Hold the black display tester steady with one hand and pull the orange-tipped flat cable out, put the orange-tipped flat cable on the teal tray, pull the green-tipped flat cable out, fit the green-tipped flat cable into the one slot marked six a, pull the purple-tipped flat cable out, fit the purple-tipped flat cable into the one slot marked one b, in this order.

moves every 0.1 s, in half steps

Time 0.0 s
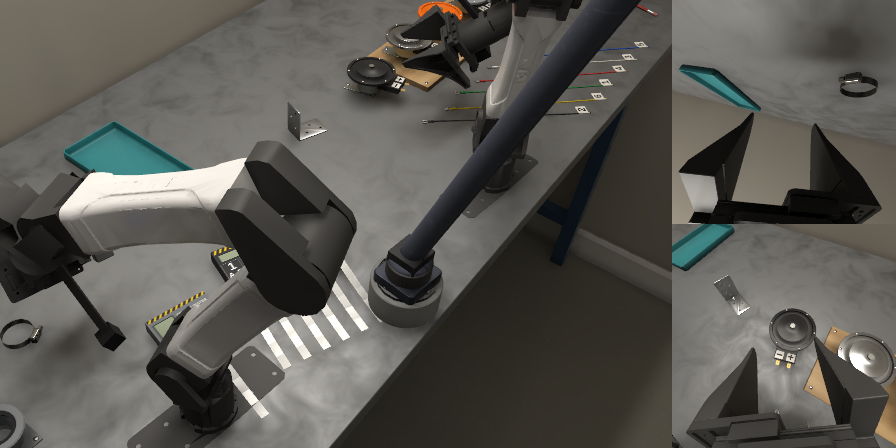C545 R536673532422562508506494600075 L418676405467561572414513450075

hold
R489500494500494497500 L506500506500500497500
R474500486503484491460 L513502513500502492460
R459498476504474487460 L520504522501502487460
R449496470505466483467 L524502527501502484460
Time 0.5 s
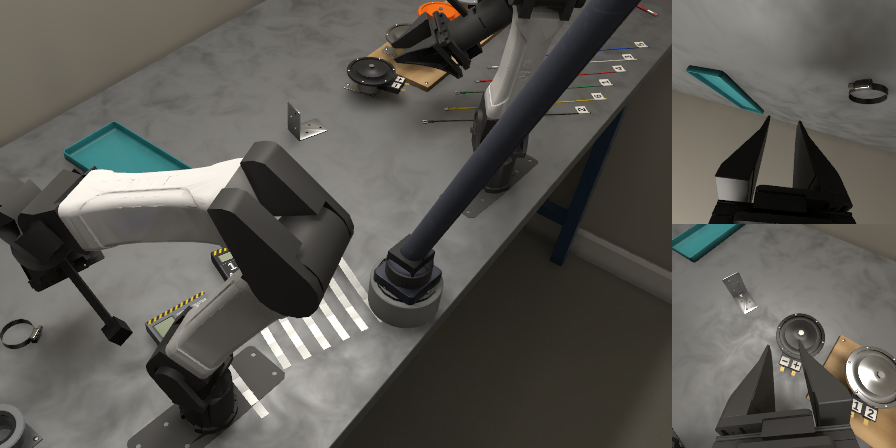C545 R531673529424565502496493600035 L420677407471562573414517451035

R446496464505464483500 L527500529500502483465
R444498460505464483500 L529500528500502483500
R446500453507462484500 L531502528498502482500
R448500447507462484500 L533502526498502482500
R453502445507464484500 L533500526500502483500
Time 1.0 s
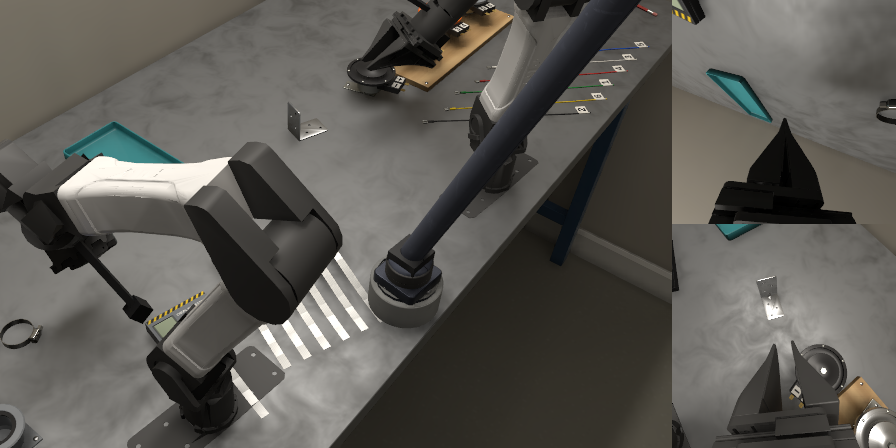C545 R518673518437576481461491592020 L428677414482566573417530452000

R457502441507462484500 L534498528500502483500
R460504438507460484500 L536498526497502483500
R461506437507462484500 L537500525497502483500
R465508435507462484500 L537500522497502483500
R469508434508462486500 L537500522496502484500
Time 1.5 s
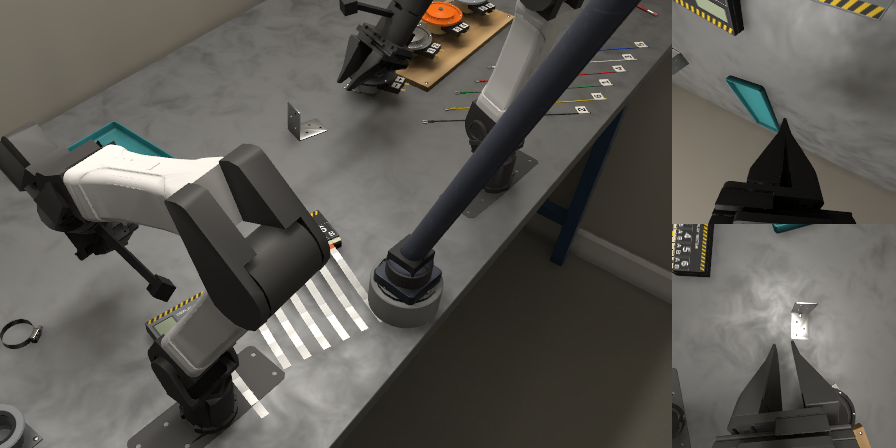C545 R509674503455584469433492574020 L436677420492568572421540453000

R471510435510462487500 L537500522496500484500
R471510432511462489500 L540500522494500483500
R472508434511462489500 L538498521494500483500
R474506432514462489500 L538498518494502486500
R474504432514462491500 L540500516494502486500
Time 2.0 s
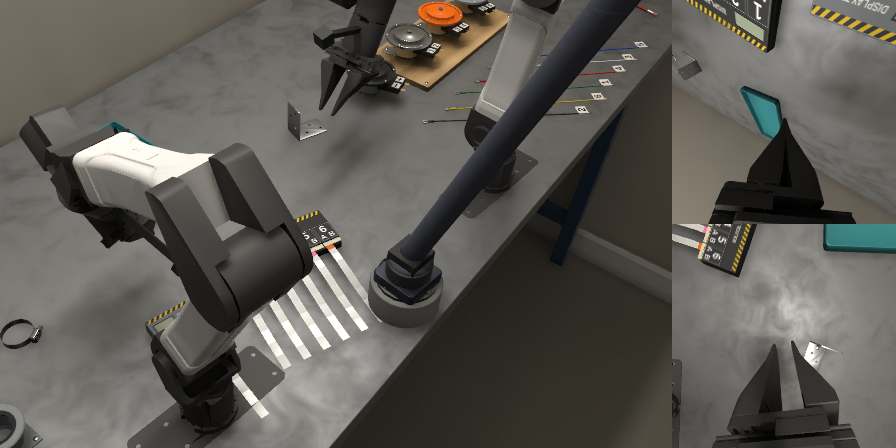C545 R503676488472589465414492551020 L445677425500571570426547452000

R477504430515462493500 L540500516494502486500
R479504430517462494500 L540500516494500486500
R482504430517462494500 L540498514493500487500
R486504428517462497500 L541498512491500486500
R492504425517462497500 L541500512491502486500
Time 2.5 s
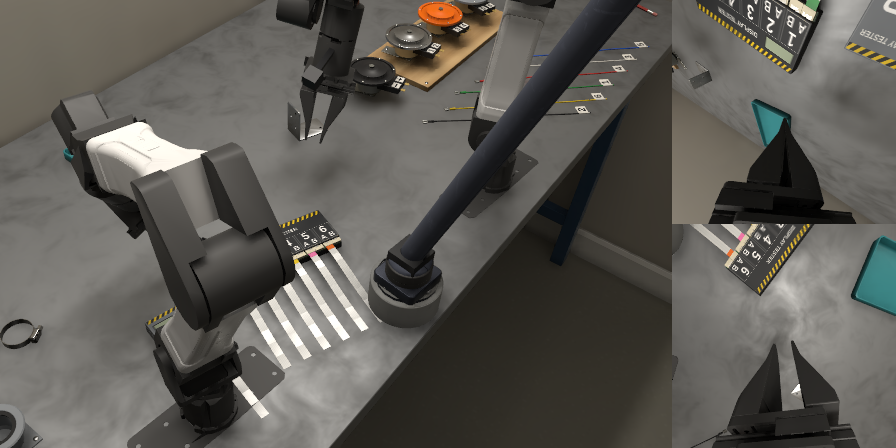C545 R499677470486595472402490516020 L455677429509574566432553449000

R498504422517464497500 L543502511491500486500
R499506424517464497500 L543502511490500487500
R505510424517462497500 L543504508490500487500
R510512423517462497500 L541506507489500489500
R516514423518462496500 L542508502489500489500
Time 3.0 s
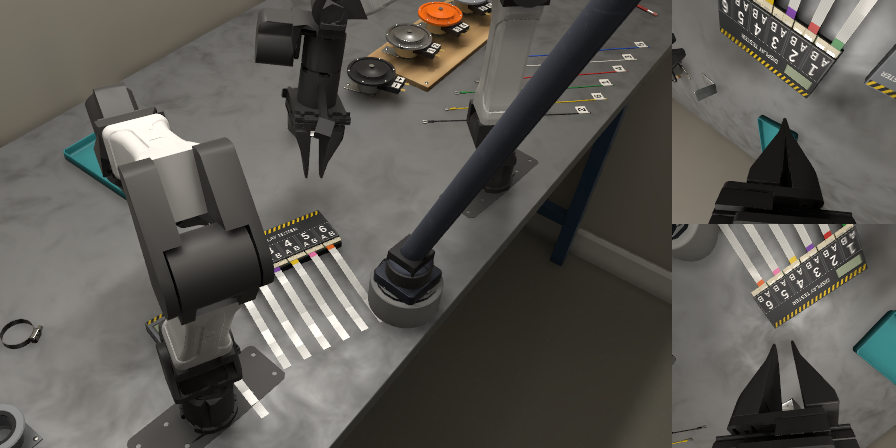C545 R500679452495598482402492484020 L465678432517578561438556445000

R520518425518462496500 L544512501487500490500
R525522426520462497500 L544516498484498490500
R527524429518462498500 L541520495484498490500
R528522437518466498500 L537522494483498492500
R525520449517472497500 L531524491484498493500
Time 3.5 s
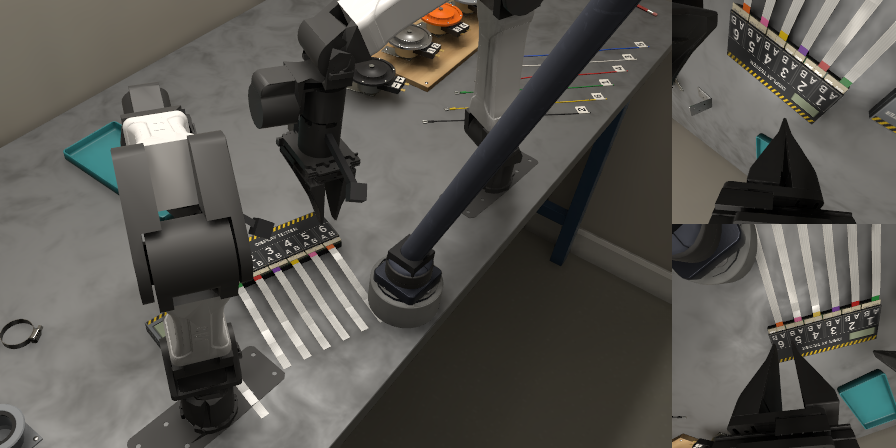C545 R505683437499600494410497457020 L473681432521582554442555440000

R519516463513480498500 L524520490487500496500
R512510479507488498500 L514512491
R508504489 L507506496496500499500
hold
hold
hold
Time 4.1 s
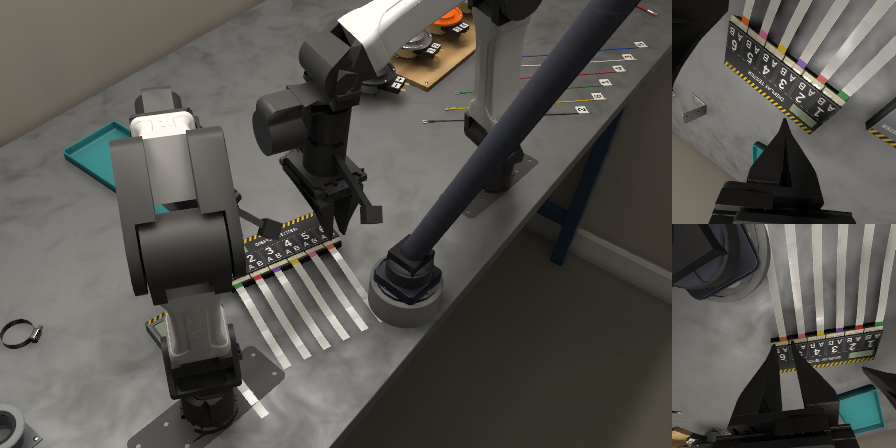C545 R508685432500600500414500449020 L476683431523584550443553437000

R499536504500506494500 L530522507507506496500
R500568508498510490500 L553538515514512491500
R503570508498508490500 L548538511511512491500
R503542506 L523526505
R499518501 L506516503
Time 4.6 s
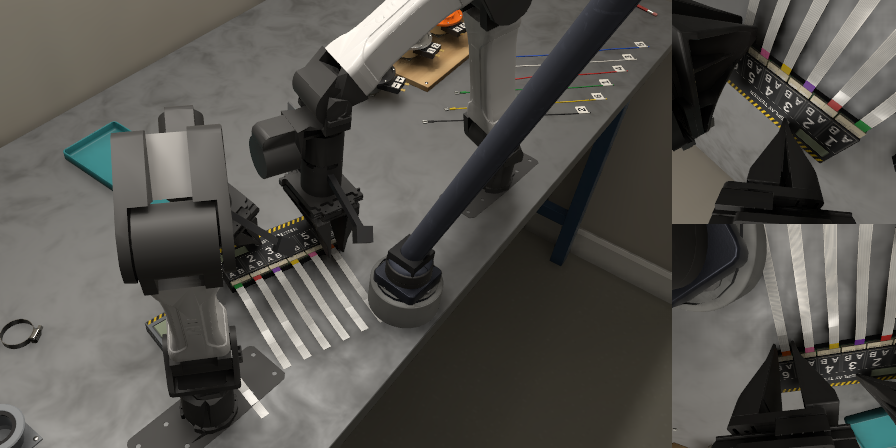C545 R508696433505600499412503452020 L483690434529579554442559444000

R499512501 L501520496497500500500
R501510501500502497500 L497534475486500506500
R503506500 L487550451473498510500
L481570425461498515500
L473588404449498520500
L473590401449498520500
L472588403
L472588403451498522500
hold
R501504501501502499492
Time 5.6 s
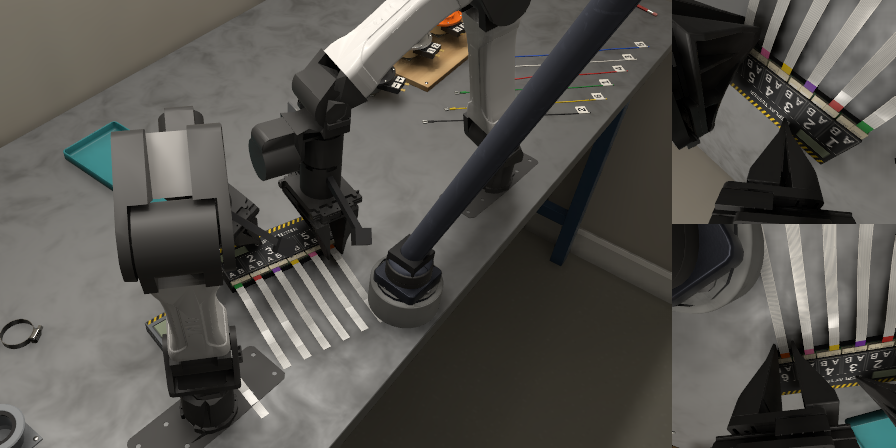C545 R508697433505600499412503453020 L484690433529580553442559443000

hold
hold
R500504503500500497495
R501504501
R500504500500500500500
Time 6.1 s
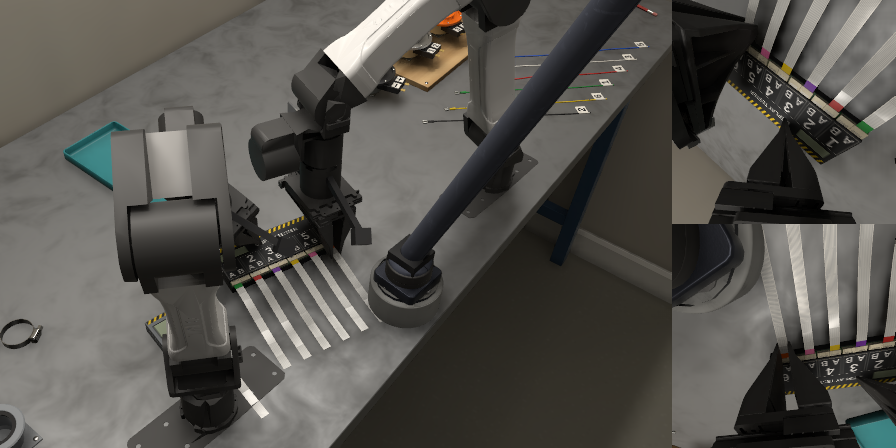C545 R508697432505600499412504452010 L484690433529580553442559443000

hold
R500504503500502500496
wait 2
R513498484494498494500 L454598407451494533500
R522492469487496490500 L435604412451490542500
R528488463481496488500 L424604412452486546500
R531486454477496486500 L420606413453486549500
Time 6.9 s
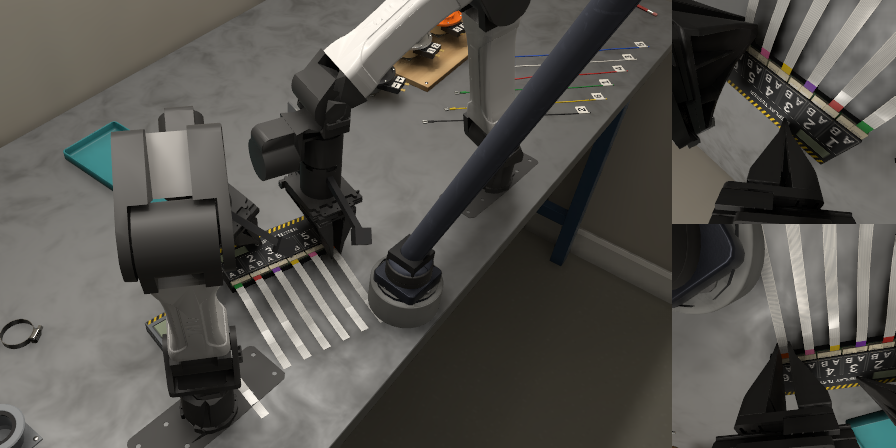C545 R509696432506600498412504452010 L483691433528580552442558442000

R533484452477494486500 L420606413453486549500
R533484452477494486500
R524488470
R513490484490500493500
R508494491
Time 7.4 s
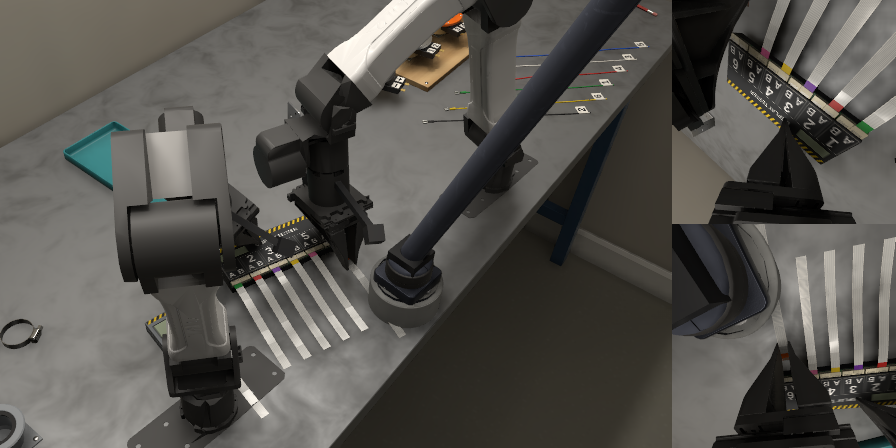C545 R513694425514598487414505449010 L483691433529580552442558442000

hold
hold
hold
R503464500499500501500 L434600413452488543500
R501428501496500504500 L448596410454492536500
R492396503494496509500 L459590407452494529500
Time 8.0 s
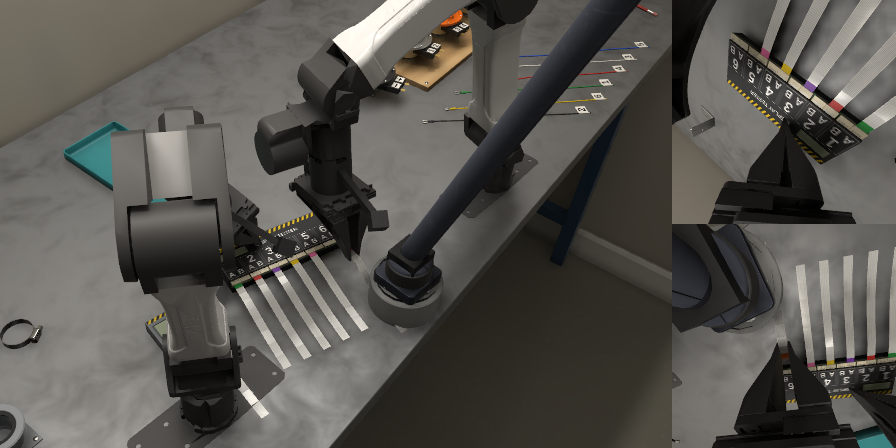C545 R514686425512598485414503449010 L484691433529580552442558443000

R480386509496494513500 L471586404452498523500
R455394526497490517500 L471586404
R433414543497488523500
R413438560499488524500
R403458570500488525500
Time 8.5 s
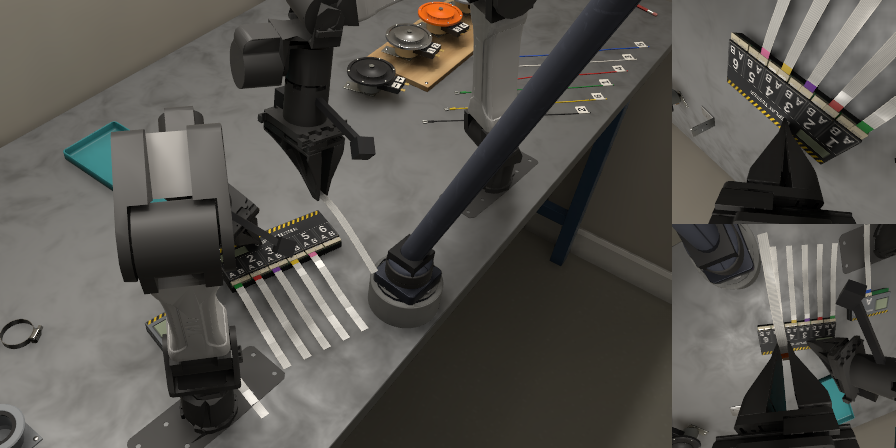C545 R499666433497598483419487442010 L484690433529580553442559443000

R403478576503488525500
R405488580506486528500 L471590404
R401496582509484528500
R396500583513482530500
R394506583517484528500 L469588403451496522500
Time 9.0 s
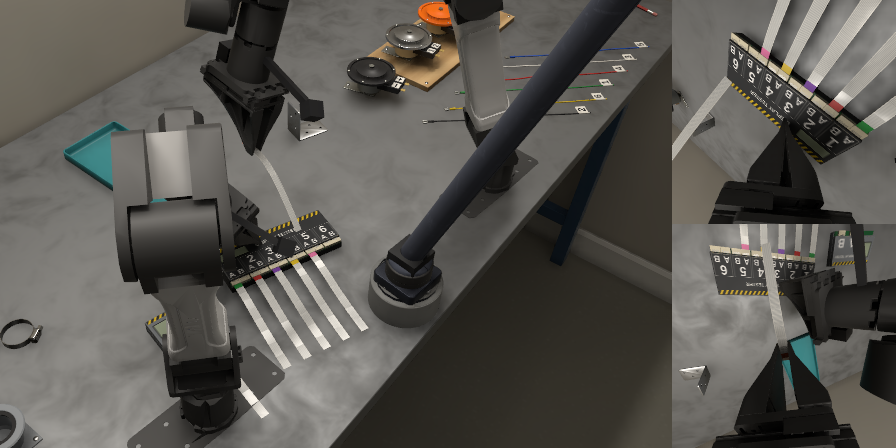C545 R478664449479597486430475433010 L484690433529580553442559443000

R395510579519486527500
R395514573517488525500
R393516572516492527500
R391518569513498524500
R389520568510502524500
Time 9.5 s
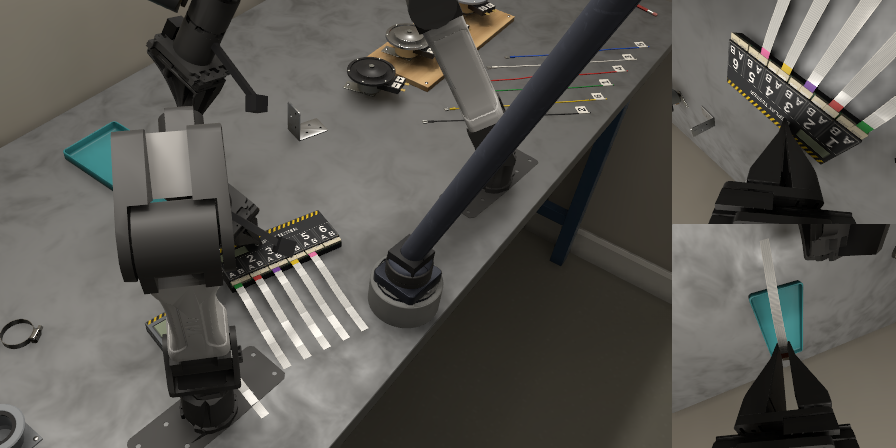C545 R451667467458591496442470424010 L484690433529580553442559443000

R386522565506506523500
R390526564502512521500
R402528558496514518500
R423528548493514513500
R449520532494510509500
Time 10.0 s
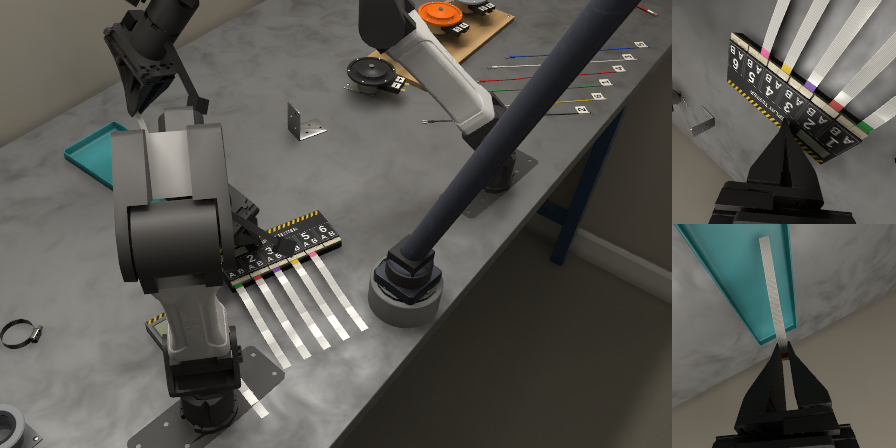C545 R429673480446584500440461430010 L484690433529580553442559443000

R468510519496506507500
R485504507
hold
R494502503499502501500
hold
hold
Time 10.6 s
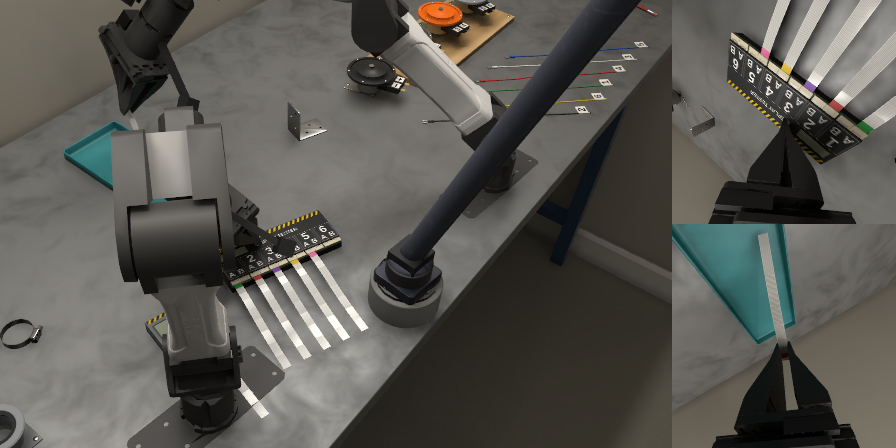C545 R427673481444583500440459432010 L484690433529580553442559443000

R489536497500516500500
R482566496503528500500
R482592507503524497500
R482592513501512499500
R485584510
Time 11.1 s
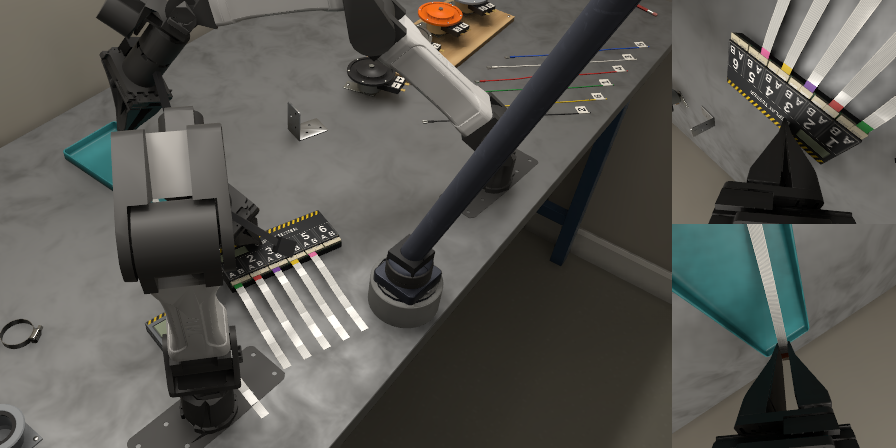C545 R423687483444583509431460440010 L484690433529580553442559443000

R490572504
R494554506
R497540506
hold
hold
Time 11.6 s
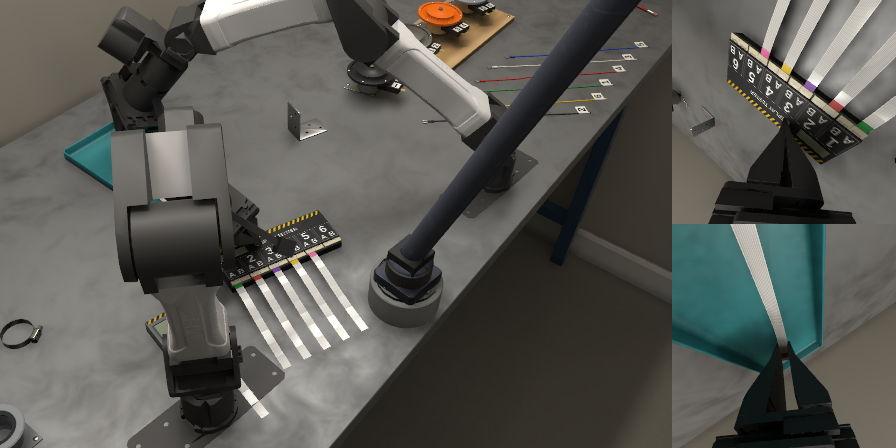C545 R421697483444582509431459440010 L484690433529580553442559443000

R503512506499500499500
hold
hold
R501510501500500497510 L478568431463498517500
L487546456475498512500
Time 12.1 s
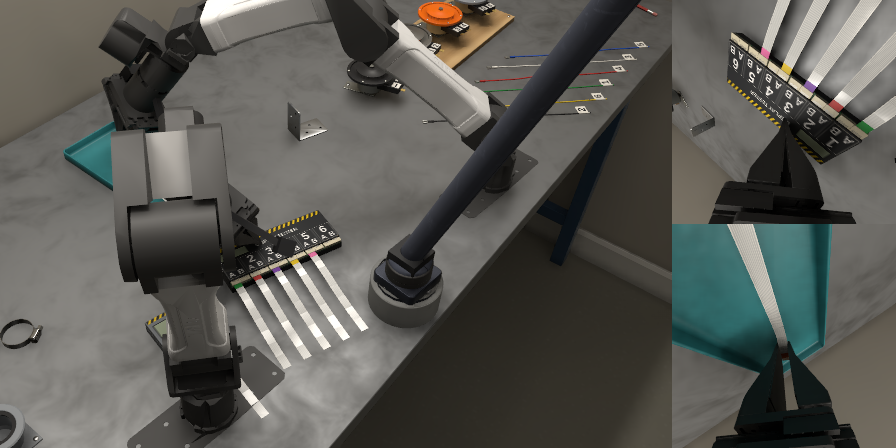C545 R421697483444582508431459440010 L484690433529580553442559443000

L493524479486498506500
L500504497497500500500
L501502499500500500500
L503502497
hold
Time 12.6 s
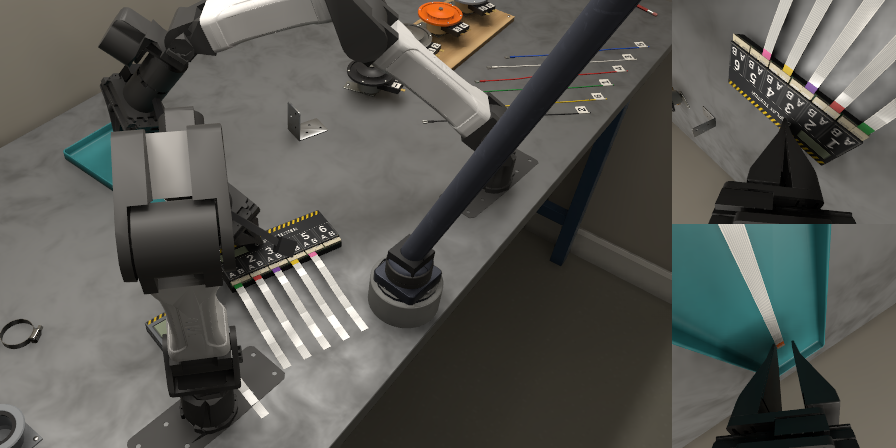C545 R421697483444582508431459440020 L484689434530578554442560445000

hold
R503498503 L500492497
R504486501 L500480497497502503500
R506480497 L501474499499506510500
R510476496499500496500 L501476501500510520500
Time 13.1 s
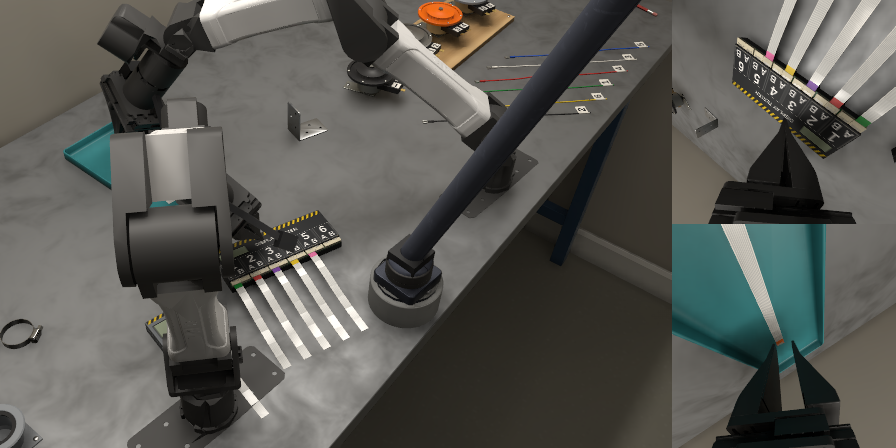C545 R422695482445583508430460440020 L484686434528580553439557445000

R514466491496502496500 L503480503502516530500
R514452483494502494500 L503482503502518535500
R515448473494502494500 L504482504502520538500
R518444464494500494500 L506484503500522537500
R522452457493500493500 L507488504500522537500
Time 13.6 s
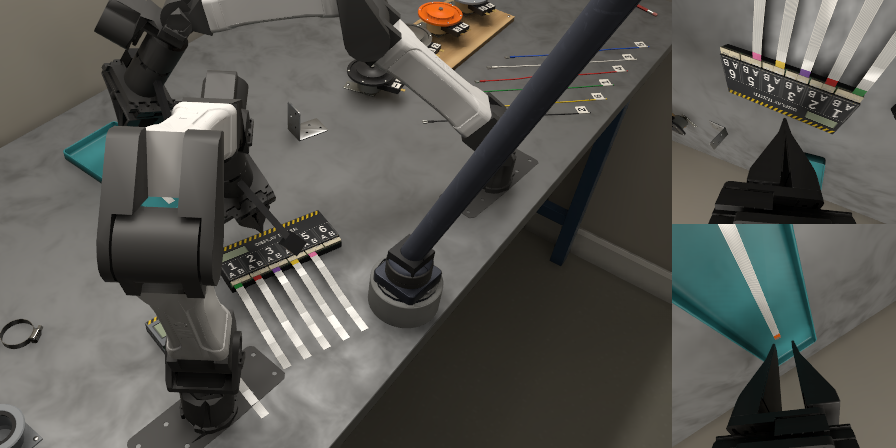C545 R426688479450587506427462442020 L485683434514586550420539455000

R528460454493500490500 L506494503499522535500
R533464452493502487500 L506498500498522537500
R536464449493502487500 L506500497498522537500
R540462444491502486500 L507502498496522538500
R542466443490502485500 L506502497498520537500
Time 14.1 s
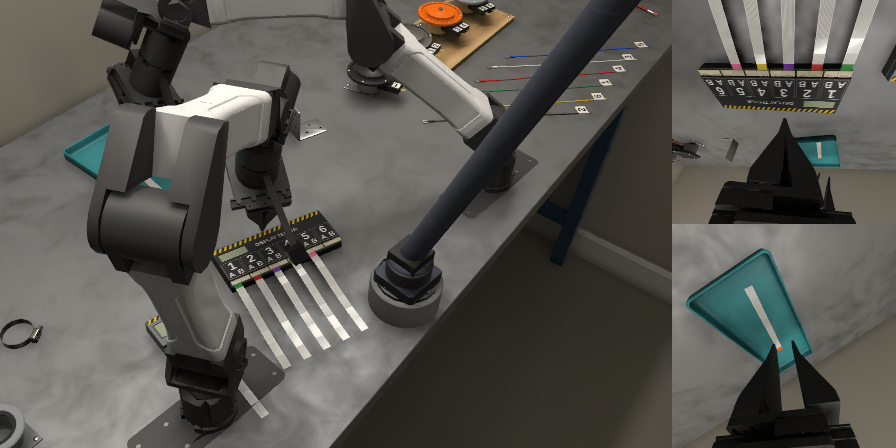C545 R435681466462593501422469445020 L487683434494588546405509471000

R546468441491502483500 L506502497498520537500
R549472439491502483500 L504502496498522537500
R553480434491502480500 L506502497498522537500
R557486430488504478500 L506502497498522537500
R556486426488504480500 L507502498498522537500
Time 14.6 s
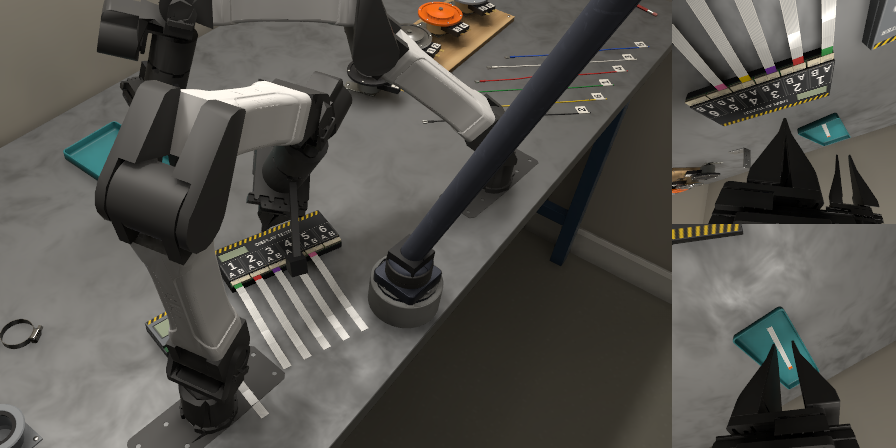C545 R447676451477597494417478449020 L488684433477585547403480487000

R558492420487504482500 L508502500498524537500
R563494413487504482500 L514502503499524535500
R567498406486504480500 L516504504499524535500
R567504400486502480500 L516506507499522533500
R568516399486500478500 L514508508498520531500
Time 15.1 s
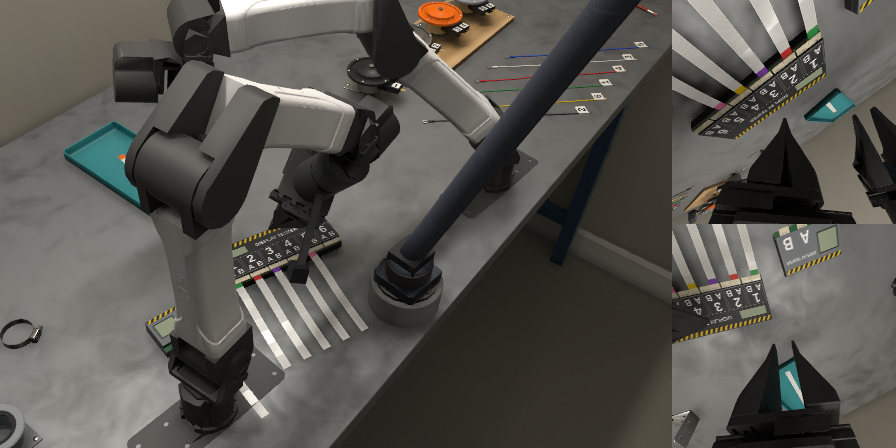C545 R460677432491598485413485453020 L491686433464579550410456504000

R568532404490500473500 L507508510499516527500
R567546411493500470500 L500510511497512525500
R559556431497498472500 L492508511497506520500
R546564453500498475500 L489504511499502516500
R532554473501498482500 L492502506
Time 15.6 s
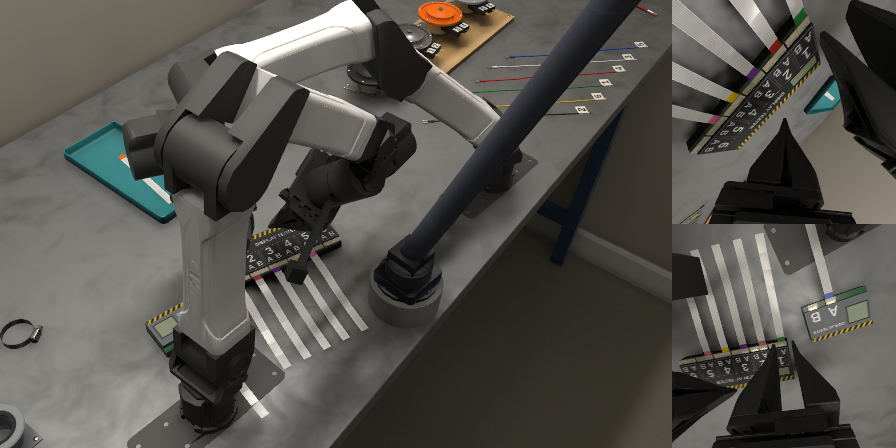C545 R474688414513597480412502452020 L490688435453572551420440511000

R518536487 L496500504500500506500
R510516493 L497500503
hold
hold
R503504497
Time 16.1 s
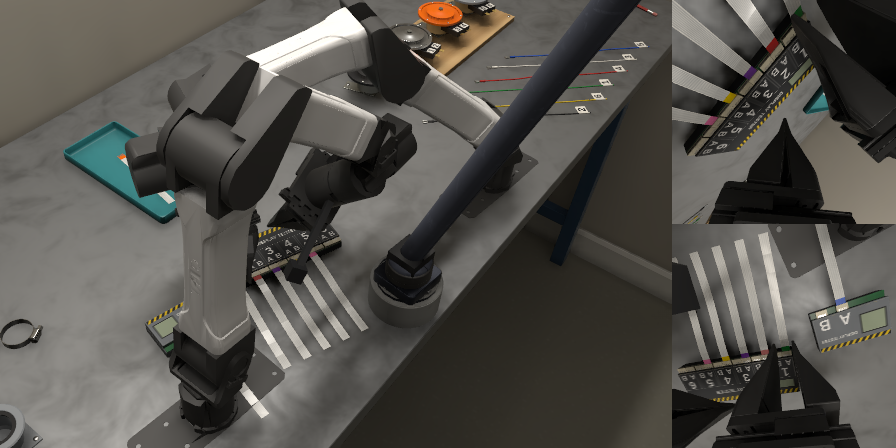C545 R476691413515597481412504452020 L490688435453572551421440511000

L497504503500500500500
R507508490 L493518499500502494500
R508514486 L491534494501502490500
R508522489499500499500 L493534493500502492500
R506526494499500499500 L497524497
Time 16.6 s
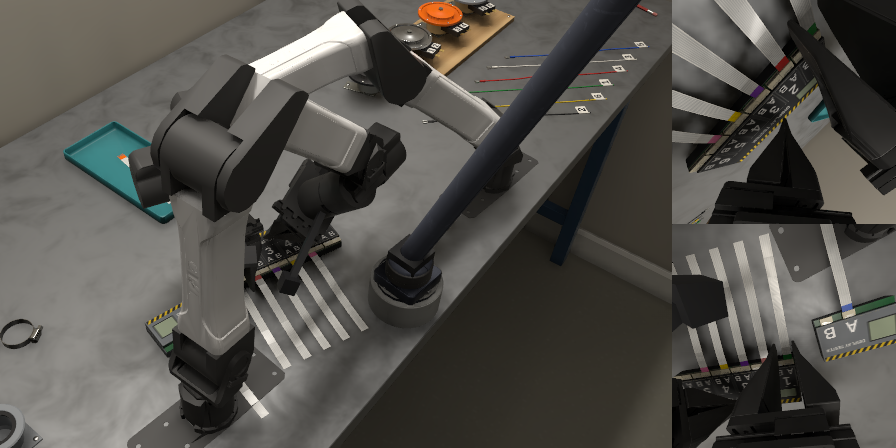C545 R477694412516597481412505452020 L489693435456574552419443512000

R503522497 L500516500
R501512496499500499500 L501518499499500499500
R500506497 L504524487491500494500
L508534477484498490500
L514548463476498485500
L518560453470496482500
R501506499 L518562450
L516562449469496483500
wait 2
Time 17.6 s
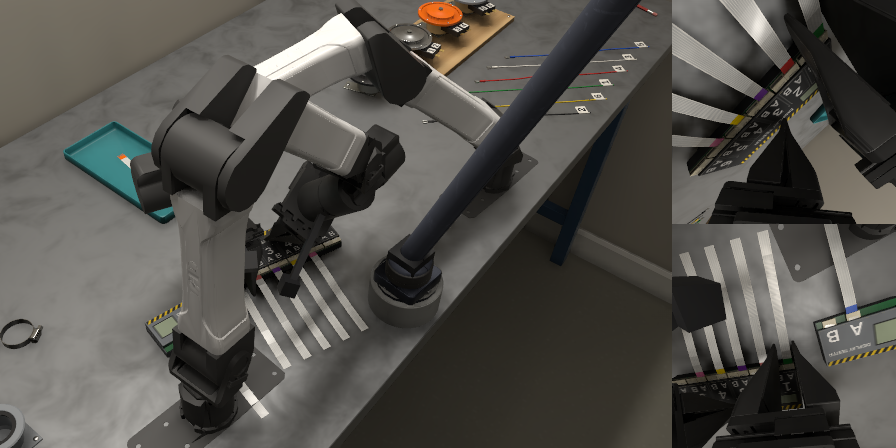C545 R477696412516597480412505452020 L490695435458574552417445512000

R501506499501500499492
hold
hold
R500504500499500499495
hold
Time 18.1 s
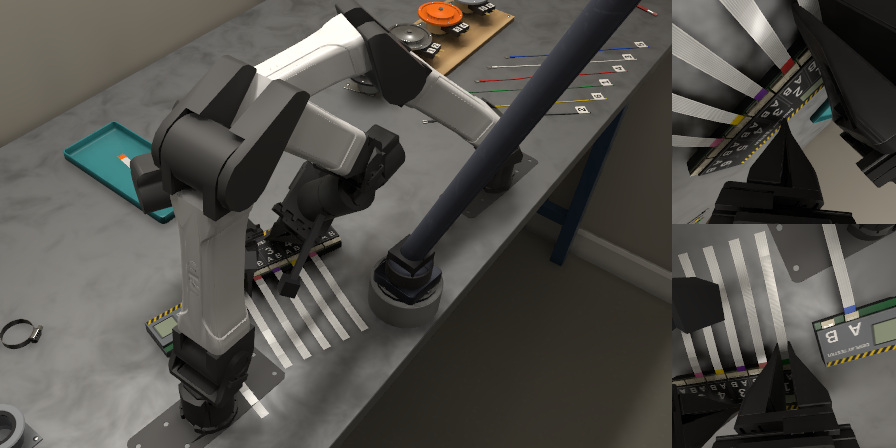C545 R477696412516597480412504452010 L490695435458574552417445512000

R506506497
hold
R503506503500500497496
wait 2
R517494477493496496500 L512560456473494485500
R528484460486494492500 L509558465476494485500
R533480452483494489500 L509558467479494485500
R540476442479492488500 L510558470
R544472437477492486500
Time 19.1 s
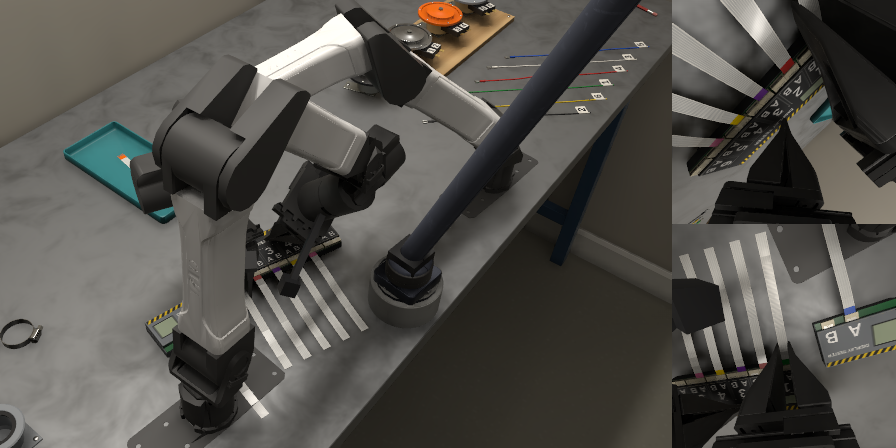C545 R478696411517596480413505451010 L489694435458574552418445512000

R546472433476492485500 L511558472480494483500
R549470430
R551468427473490485500
R542474446
hold
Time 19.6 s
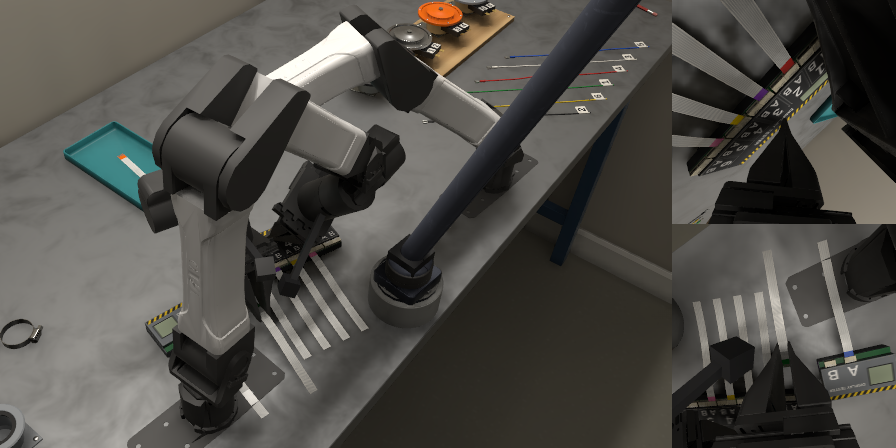C545 R484693401524593470416504446010 L489694435458574552418445512000

hold
hold
R497490503 L504526484490496493500
R494486506 L499498496497498500500
R489478509 L503484497499500501500
R485474516 L513474496
